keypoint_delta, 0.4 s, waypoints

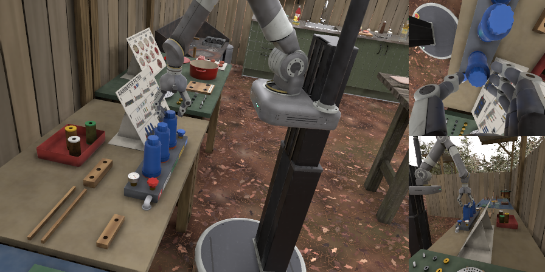R -72 603 1282, 0 100 0, -100 0 -9, 56, tips 0 -40 176, 30 38 178, 0 39 178, -30 39 178. Base. Camera 813, 6 48 87, 99 -12 0

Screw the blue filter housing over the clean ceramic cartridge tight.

R500500501469500560528500442t500500500i500500500m500501500r500500500
